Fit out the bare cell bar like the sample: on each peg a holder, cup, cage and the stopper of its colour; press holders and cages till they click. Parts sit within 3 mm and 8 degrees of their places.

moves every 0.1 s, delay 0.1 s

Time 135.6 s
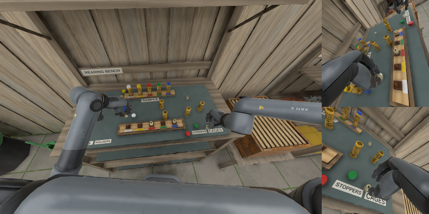C553 R568635321499600500507501600026t517525624i525568624m506568624r487540567e623533254 L451624328500600500423500436007t517465623i525441624m506443624r486457556e411616242 E503553

L502524484t501494498i500504499
L501519493t500495499m500503499
L500511498
hold
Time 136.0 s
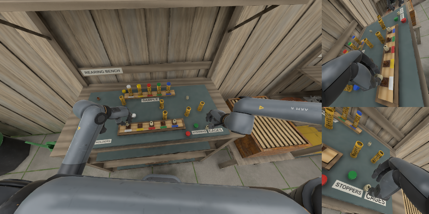C553 R568635321499600500507500600026t517525624i525568624m506568624r487540567e623533254 L452633322500600500424500435008t517466623i525441624m506443624r486457556e413616229 E503553

Lt501494498i500503499
hold
R500501500
R500508500 L499501501504500502500
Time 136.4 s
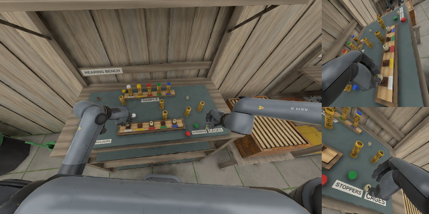C553 R568636321499600500507500600026t517525624i525568624m506568624r487540567e623533254 L452633322500600500424500435008t517466623i525441624m506443624r486457556e413616228 E503553

R500516500 L498503501507500503500
R500519500 L498504500505500502500
R501516500 L499505500
R500512500 L500506500
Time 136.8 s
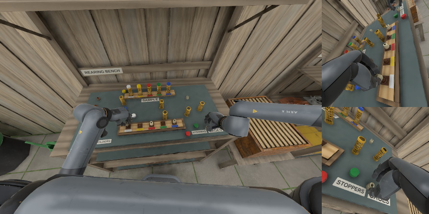C553 R568642321499600499507501600026t517525624i525568624m506568624r487540567e623536257 L451634323498600507424502435008t517466623i525441624m506443624r486457556e413616225 E503553

R500509500 L500507500
L500507500
R500501500 L500506500
hold
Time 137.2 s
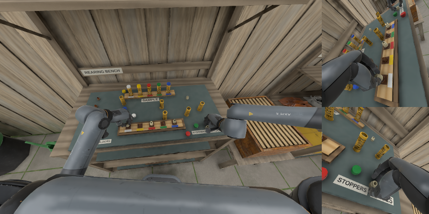C553 R568645321499600499507501600026t517525624i525568624m506568624r487540567e623538259 L451637323498600506424502435008t517466623i525441624m506443624r486457556e413616224 E503553

hold
Lt501493499i500504499
Lt501492498i500505499m500504498
L500502500501500500500t502488497i499506498m500505498
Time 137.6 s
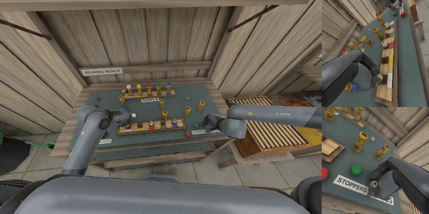C553 R568645321499600500507500600026t517525624i525568624m506568624r487540567e623538259 L451637323498600507424502435008t517466623i525441624m506443624r486457556e413616224 E503553

L500504499502501501500t503480492i499510496m500509495r500500501
L500508499504504502500t504474489i499513495m500512494
L500514499503507501500
L500518499500507500500i499514495
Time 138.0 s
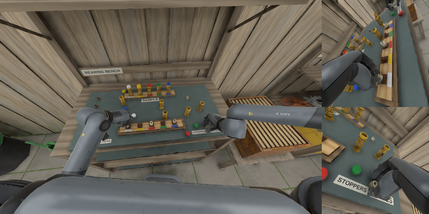C553 R568645322499600500507500600026t517525624i525568624m506568624r487540567e623538260 L451638323496599511421504438005t517464623i525442624m506444624r486457557e413615223 E503553

L500516501499499500500r500500499
L500514501498492500500t503474489i499512495
L500508500498493500500e511504494
L499503500
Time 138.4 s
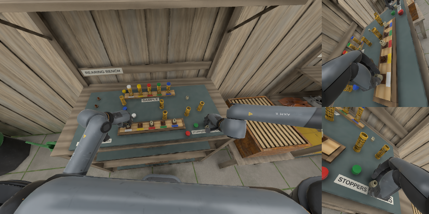C553 R568645322499600500507500600026t517525624i525568624m506568624r487540567e622538260 L451639323496599512423505436006t516466623i524443623m506444624r486457556e413615222 E503553

L499502501
hold
L500502500
hold
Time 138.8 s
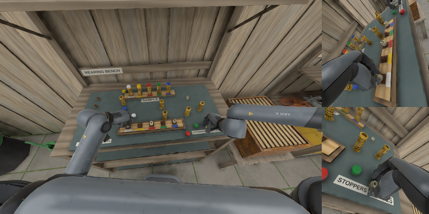C553 R568645321499600500507500600026t517525624i525568624m506568624r487540567e623538259 L451639323496599511424504435006t516465623i524443624m506444624r486457556e415615221 E503553

Rt500503500i500498500m500498500 Lt503480493i499509497m500509495
Rt500505500i500496500m500495500 L500501501499499500500t501493498i500503499m500503499
Rt500505500 L500500501t500501500i500499500m500499500
Rt500505500i500496500m500495500 L500500501500499500500t500501500i500499500m500498500
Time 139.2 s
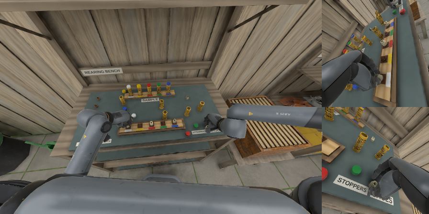C553 R568645321499600500507500600020t517529624i525566624m506565624r487540567e623538259 L451639322496599511424504435007t516466623i525442624m506444624r486457556e415615221 E503553

Rt500504500i500496500m500495500 L500498501t500501500i500498500m500498500
Rt500504500i500496500m500495500 L500488500500499500500t500502500i500498500m500497500
Rt500504500i500496500m500495500 L499478501500498500500t500505500i501494500m500493500r500501502
Rt500499500i500496500m500500499 L497475503500495500500t501509500i501490500m500489500r500501505
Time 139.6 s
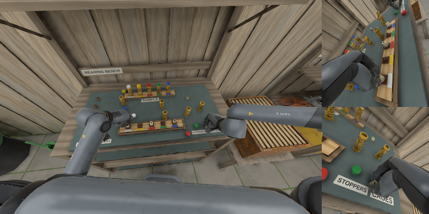C553 R568645321499600500507501600011t517533624i525561624m506560625r487540567e623538259 L451636322496599511425504434012t516469623i525440624m506441624r486457556e415616221 E503553

Ri500495500m500501500 L495477505499493500500t501507500i501492501r500503506e506505511
Rt500504499i500500499m500498500r500500499 L494479506499492499500m500494500r500502506e530514513
Rt501510497i500499499m500495499r500500498 L493479507499490499500i500498500r500501505e555520518
Rt501509498i500501500m500496499r500500497 L489479510499486499500i500499500r500500504e534513521
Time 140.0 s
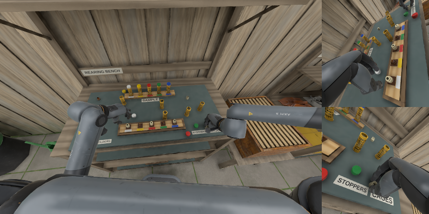C553 R568645321499600500507500600010t517532624i525559624m506559625r487540567e623538259 L449626325496599509433504426029t517476623i526431625m506430624r487460563e420619226 E503553

Rt500508498i500498500m500496498r500500497 L485480514498483498500e505504522
Ri500497499m500495498r500500497 L480484518498482498500
R498499500t500508498i500496499r500500497 L478488519499481498500
R497492500t501509497m500494497r500500497 L479490519499481499500e497500519
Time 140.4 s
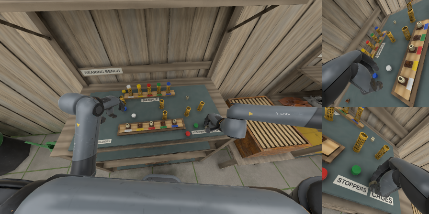C553 R568645321499600500507500600008t517535623i525559624m506559625r487541563e623538259 L442618331497600506454504412031t517477623i526430625m506430624r487460566e428622235 E503553

R493484500500499501500i500497499r500500497 L480492519499481499500e494499519
R481479500500497500500r500500497 L480494519499481499500e491498517
R466478501500496500500i500496498 L478496518499481498500e492497516
R455481502500497500500r500501498 L477498519499481498500
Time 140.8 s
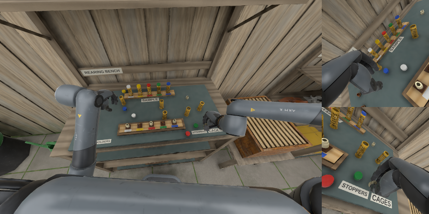C553 R562638322499600500505500600007t517535623i525559624m506559625r487541559e622536259 L433615339498600503481502402031t517477623i526430625m506430624r487460566e426622244 E503553

R448485502500497500500t500509498e486502537 L479499519499482498500
R446489502500496500500 L483500517499484499500
R446491502500496500500r500501499 L486500513499486499500
R446493501500496500500 L492500507500492499500
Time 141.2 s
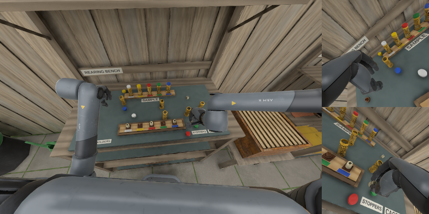C553 R540632322499600500499500600007t517535624i525559624m506559625r487542558e617537273 L425615346500600500506500400031t517477623i526430625m506430624r487460566e426621251 E503553

R446493500500496501500
R445495501500497501500
R445496501500497500500e458509538
R446498501500496500500e455511534
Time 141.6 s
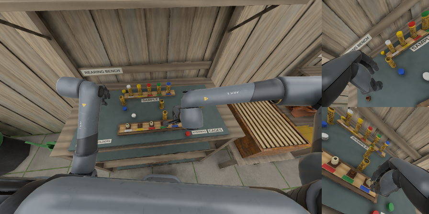C553 R517629323498600499494501600007t517535624i525559624m506559625r486542557e603543291 L424614348501600501511501401031t517477623i526430625m506430624r487460566e426620253 E503553

R446498501500496500500e455512529
R446500501500496501500
R446500501500496501500
R447501501500497500500
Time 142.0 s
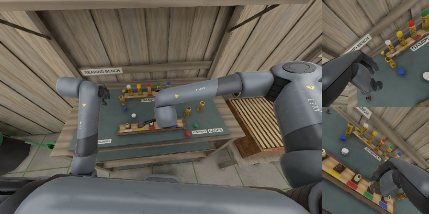C553 R493629323499600499488501599007t517535624i525559624m506559625r486542557e583547304 L424614348501600501511501401031t517477623i526430625m506430624r487460566e426620253 E503553

R449503501500497500500
R455504501501496501500
R463505501501496501500
R475506500
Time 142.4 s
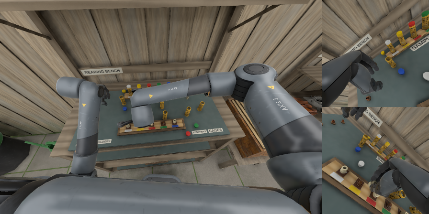C553 R473630324499600499483501599007t517535624i525559624m506559625r486542557e564552309 L424614348501600501511501401031t517477623i526430625m506430624r487460566e426620253 E503553

R484507500500498501500
R493505500
hold
hold
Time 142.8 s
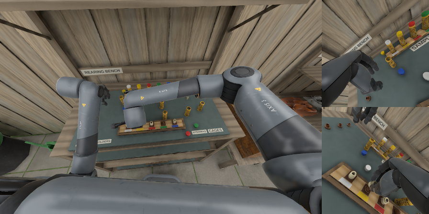C553 R466632324498600499481501598007t517535624i525559624m506559625r486542557e556554310 L424614348501600501511501401031t517477623i526430625m506430624r487460566e426620253 E503553

hold
hold
Lt500502501i500498501m500501500
Rt501509497i500497500m500493497 Lt500510502i501489502m500510494
Lt500522502i502476502m500521478
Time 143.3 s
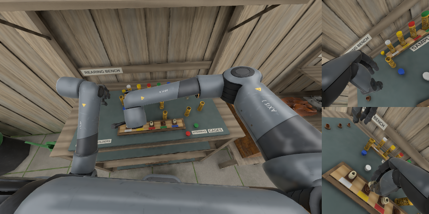C553 R466632324498600499481501598007t517535624i525559624m506559625r486542557e556554310 L424614348501600501511501401032t517478624i526428625m506430624r487460566e426620253 E503553

Lt500530499i503471499m500524461
Lt500526496i502478496m500515461
Li501489497m500505475
hold
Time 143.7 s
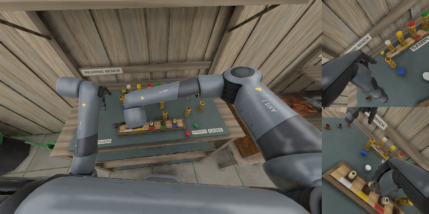C553 R466632324498600499481501598007t517535623i525559625m506559625r486542557e556554310 L424614348501600501511501401066t516510623i529399625m506456582r487460566e426620253 E503553

Lm500500496
hold
hold
hold
R501501499499500494500
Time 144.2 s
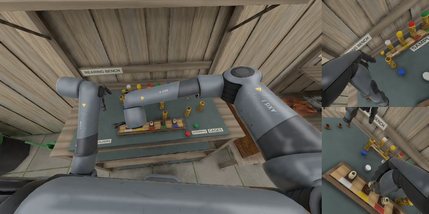C553 R466632324498600499481501598007t517535623i525559625m506559625r486542557e557554310 L424614348501600501511501401071t516513621i529395624m506456575r487460566e426620253 E503553

R501503498498500489500
R500505498498500491500
R500506499
R501506500
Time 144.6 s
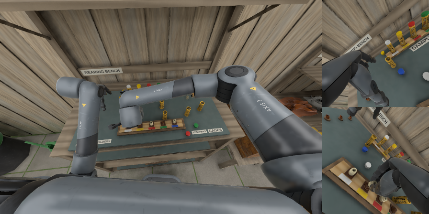C553 R467634323509600497481505598007t517535623i525559625m506559625r486542557e552554310 L424614348501600501511501401071t516513621i529395624m506456575r487460566e426620253 E503553

R501506500
R500506500
R499506500
R500504500
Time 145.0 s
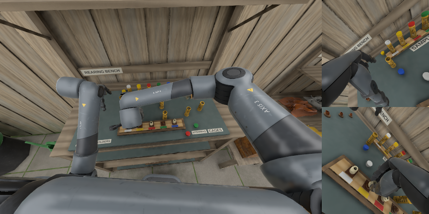C553 R467636323509600497481505598007t517535623i525559625m506559625r486542557e551555310 L424614348501600501511501401071t516513621i529395624m506456575r487460566e426620253 E503553

hold
hold
hold
hold
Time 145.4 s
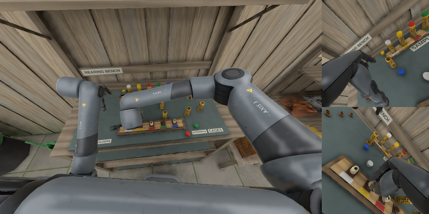C553 R467637324509600497481505598007t517536623i525559625m506559625r486542557e551555310 L424614348501600501511501401071t516513621i529395624m506456575r487460566e426620253 E503553

hold
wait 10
R500505499502498500500t501511497i500495498m500491496
R501508499503496500500t502520493i499490496m500487494
R501514499502493500500t503525489i499488495m500485492
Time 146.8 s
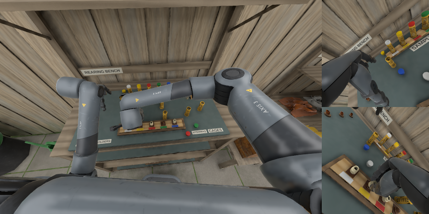C553 R467638324509600498480504598007t517536623i525559624m506559624r486542557e551555310 L424614348501600501511501401071t516513621i529395624m506456575r487460566e426620253 E503553

R501519499500493500500t503526489
R501517500499501500500t503527488m500487493e499513498
R501513500499508500500m500487494
R501508500499507499500
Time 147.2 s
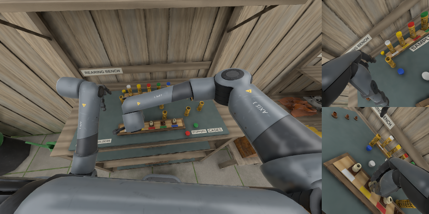C553 R466640324508600501475501597006t517535623i524557623m506558624r486542557e551557311 L423614348501600501511501401071t516513621i529395624m506456575r487460566e425621254 E503553

R501502501
R501501501
hold
hold
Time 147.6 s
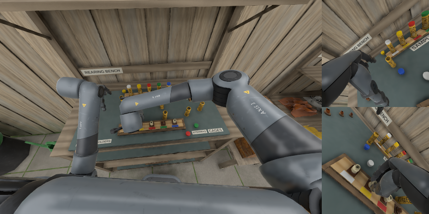C553 R467639323509600500481501598006t516536623i524557623m506559624r486542557e550557310 L424615348501600501511501401071t516513621i529395624m506456575r487460566e426620253 E503553

hold
hold
hold
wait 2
L500500500
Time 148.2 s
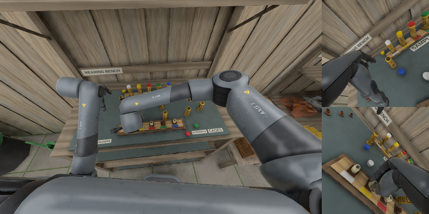C553 R467639324509600500481501598006t516536623i524557623m506559625r486542557e550557310 L424614348501600501511501401071t516513621i529395624m506456575r487460566e426620253 E503553

hold
R501502500
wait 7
R501501500499501500500t502514496i500495498m500492497 L493501507500499500500t500487502i499505501
R501500500t499500500i500499500m500499500 L484504514t500481502i499511501
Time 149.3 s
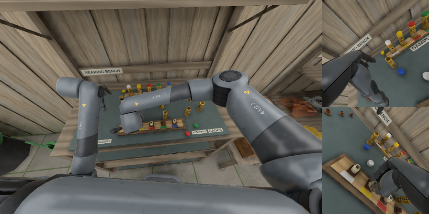C553 R467639323509600500481501598006t516536623i524557623m506559625r486542557e550557310 L424614348501600501511501401071t516513621i529395624m506456575r487460566e426620253 E503553

R500500501499501500500t500499500i500501500m500501500 L476509521499499500500t500482502i499511501
R500498501t500499500i500502500m500502500 L471513525500498500500t500486500i499512500
R500489500t500499500i500502500m500503500 L468518527t500487500i499511500
R502478500t500498500i500503500m500503500 L467522528500498501500t500487500i499511500
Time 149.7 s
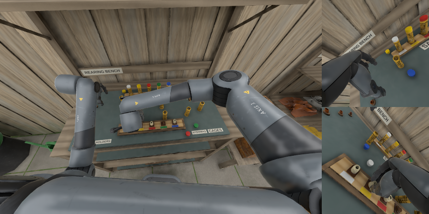C553 R467639323509600499482502598010t515533624i525559624m506560625r486542557e550557310 L414618356501600500513500401044t517493624i528408625m506456575r487460566e423618258 E503553

R509475503500498501500t501491500i501509501m500508500r500499504 L467524528t500488500i499511500
R519478508500496502500t501489500i501512501m500510500r500499505 L466525528501498500500t500491500i499511500
R534484514500495503500t501491500r500499505 L467524528501498500500t500493500i499512500
R546491518499494503500r500499505 L469521527501498501500t500494500i499512500
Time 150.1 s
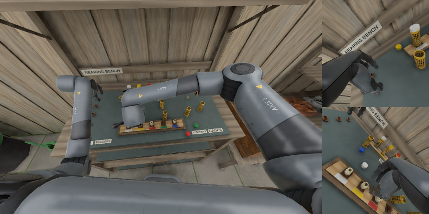C553 R471630325508600500480502598025t516526624i525567624m506568625r487541560e557551310 L400628368501600499515499401023t517478624i526423625m506456575r487460566e419615265 E503553

R551496520499494503500r500499505 L472516525500498501500t501499499i500505499
R550498520499494504500 L475511521t501500500i500503500
R545499517500494503500 L480507517501499501500t500500499i500503500
R538500514500495502500 L485503512t500495499i499507499m500500499r500500499
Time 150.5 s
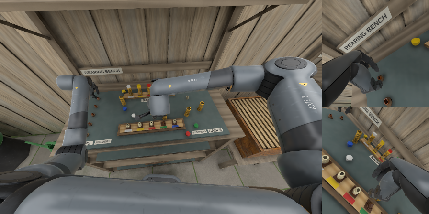C553 R491627333502600499471501596034t516522624i526572625m506572625r487540566e581545305 L387636379501600499517498402014t517475623i525433625m506456575r487460566e415609273 E503553

R529500511500496502500 L491501506501499500500t500498500i500502500m500501500r500500501
R521500509 L497500502t500498500i500503499m500500499r500499500
R511500505500499501500 Lt499501501i500498501m500500501r500500501
Li500498500
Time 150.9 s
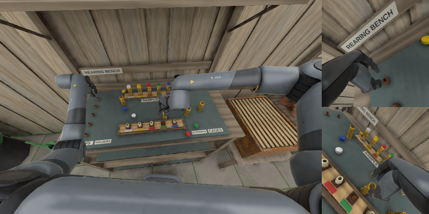C553 R504627338499600500465500594034t516522624i526572625m506572625r487540566e594543298 L383637382501600500519499402009t517472623i525437625m506457574r487460567e414607276 E503553

hold
hold
hold
L501508498
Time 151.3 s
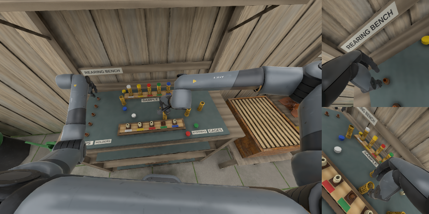C553 R505627339499600500465500594034t516522624i526572625m506572625r487540566e595542298 L384637382501600500519500402011t516473624i525435625m506456575r487460567e414607276 E503553

L503517497
L502520498
L500517500500501501500
L500513500
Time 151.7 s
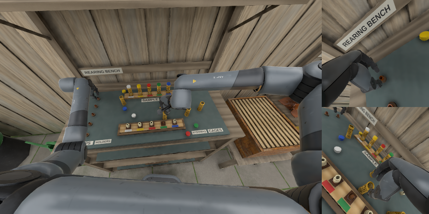C553 R505627339499600500465500594034t516522624i526572625m506572625r487540566e595542298 L384642382501600500519500402011t516473624i525435625m506456575r487460567e415608275 E503553

L500510499500500500500
hold
L501501500
hold
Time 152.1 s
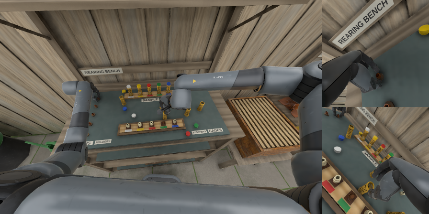C553 R505627339499600500465500594034t516522624i526572625m506572625r487540566e595542298 L384647381500600500518499402011t516473624i525435625m506456575r487460567e415609274 E503553

L500500500
Lt501496500i500502500
L500500500t501494500i500504500
hold
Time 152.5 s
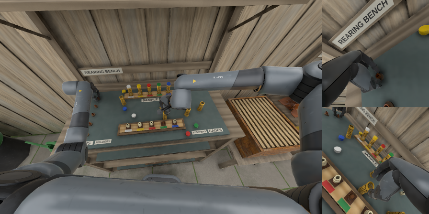C553 R505627339499600500465500594034t516522624i526572625m506572625r487540566e595542298 L384647382500600500518500402008t517471624i525436625m506456575r487460567e415609274 E503553

Lt500495500i500504500
Lt500501500i500504500
Li500504500
Lt500497499i500501499
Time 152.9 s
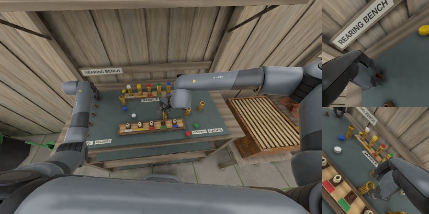C553 R505627339499600500465500594034t516522624i526572625m506572625r487540566e595542298 L384647382500600500518500402004t517468624i525441625m506456575r487460567e415609275 E503553

Lt501492498i500504498m500500498r500500498
Lt501488497i499507497m500500497r500500497
L500497500r500500497
L501493500i499507498m500500497r500500497
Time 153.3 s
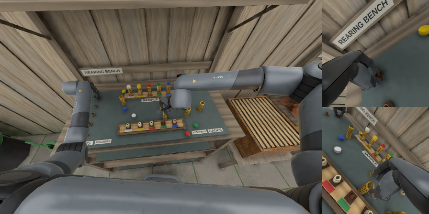C553 R505627339499600500465500594034t516522624i526572625m506572625r487540566e595542298 L384647382500600500518500402000t516465623i525442624m506456573r487460565e415609275 E503553

L502486499t502493498m500500497r500500497
L504481496500501500500i499508497m500500497r500500497
L514479487500502500500m500500497r500500497
L526481477500503500500
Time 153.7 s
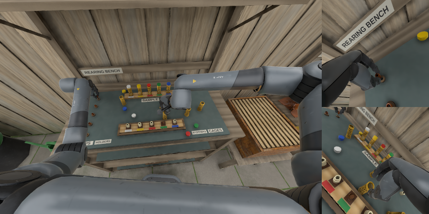C553 R505627339499600500465500594034t516522624i526572625m506572625r487540566e595542298 L386640380500600500517500401000t516465623i524442624m506456570r487460561e415609274 E503553

L535485470500503500500m500500497r500499497
L538489467499503500500
L539493466499503500500t502492498m500500497r500499498
L540495466499503500500
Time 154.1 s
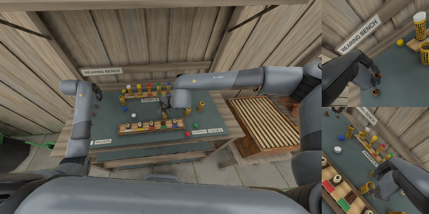C553 R505627339499600500465500594034t516522624i526572625m506572625r487540566e595542298 L400634367500600500513500401000t516465623i524442624m506456566r487459558e418615263 E503553

L541496466499503499500
L540497466499503499500m500499498r500499499
L540497466499503500500
L540498465500503500500e503504466
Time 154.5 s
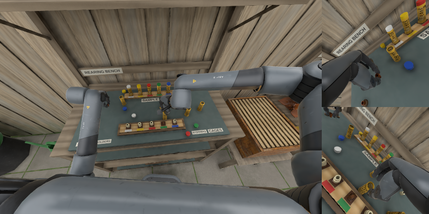C553 R505627339499600500465500594034t516522624i526572625m506572625r487540566e595542298 L417632353500600500509500400000t516465623i524442624m506455564r487458557e425621250 E503553

L541499465500503500500e500501465
L541500465499503499500e506501467
L540500466499503499500e509500470
L539501467499503500500e504498471
